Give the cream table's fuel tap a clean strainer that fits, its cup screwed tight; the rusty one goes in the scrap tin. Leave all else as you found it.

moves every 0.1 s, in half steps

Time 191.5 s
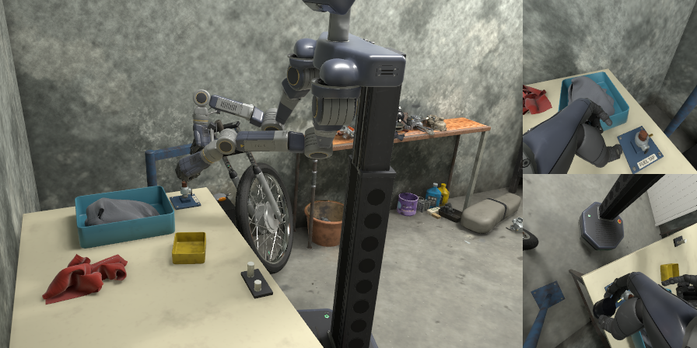C523 R439663686448584516561550439028t516526624i524569625m506568625r490543556l478542551e518629696 L439663636483583554595500530023t515480625i515427625m506456575r490460566l479461560e552618608

L470524561512524504500
L481516543508518502500
L489508522504510502500
hold
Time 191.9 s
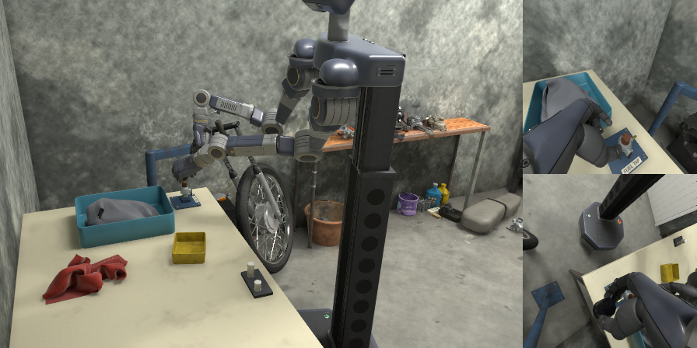C523 R439663686448584516561550439028t516526624i524569625m506568625r490543556l478542551e518629696 L435666645489580559598500519023t515480625i515427625m506456575r490460566l479461560e544620606

L502498498
hold
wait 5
L504496498
hold
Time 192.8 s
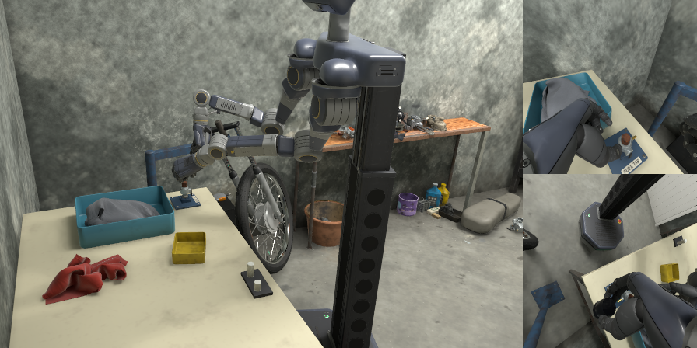C523 R439662686448584516561550439028t516526624i524569625m506568625r490543556l478542551e518629696 L435666645488580559598500519023t515480625i515427625m506456575r490460566l479461560e544620606

hold
L500514510t500498500i500501500
L497532524t500495499i500503499m500500499
L495540528t500491499i500507499m500500497r500499498l500500498
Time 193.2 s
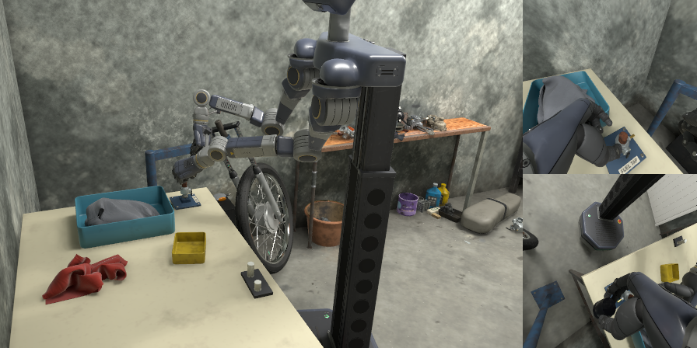C523 R439662686448584516561550439028t516526624i524569625m506568625r490543556l478542551e518629696 L435668647488580559598500519022t515479625i515428625m506456575r490460566l479461560e543620606

L495540528t500498500i500501500m500500499r499500500l501500500
L495534524t500495499i500504500m500500499r500500499l500500499
L497524518t500504501i500498501m500500502r500500501l500500501
L500512508
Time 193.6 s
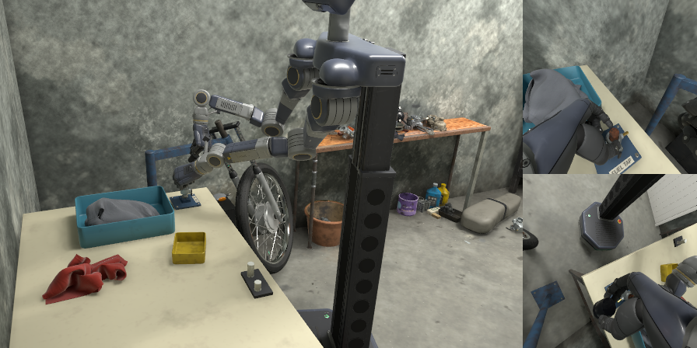C523 R439663686448584516561550439028t516526624i524569625m506568625r490543556l478542551e518629696 L433677653488580559598500519014t515473624i516432625m506456573r490460565l479461559e538619606

hold
Lt500502500
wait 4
Rt502526491 L502498496
hold
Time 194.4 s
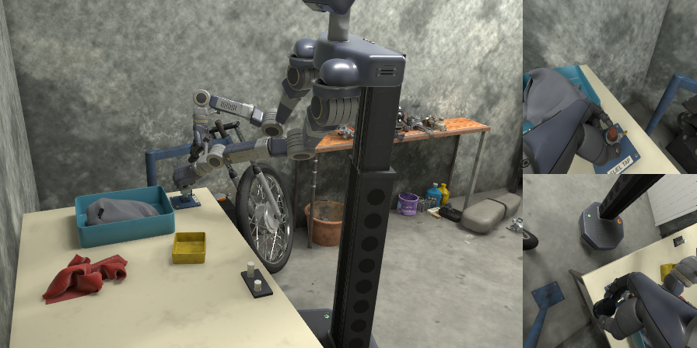C523 R439663686448584516561550439028t516526624i524569625m506568625r490543556l478542551e518629696 L433678654488580559598500519020t515477625i516430626m506456574r490460566l478461560e538619606

hold
hold
Lt500491500i500509500
Lt500497499i500503499
